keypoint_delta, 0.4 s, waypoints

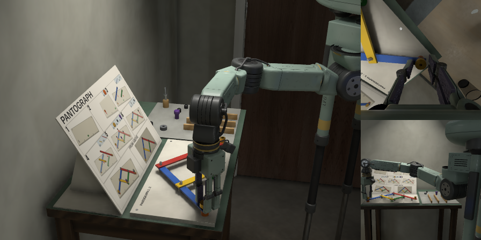R 60 655 934, 1 100 0, 58 0 -82, 36. Base. Camera 706, 0 42 91, 100 0 0

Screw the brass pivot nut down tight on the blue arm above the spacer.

R500500500495499495506499503 B500500500
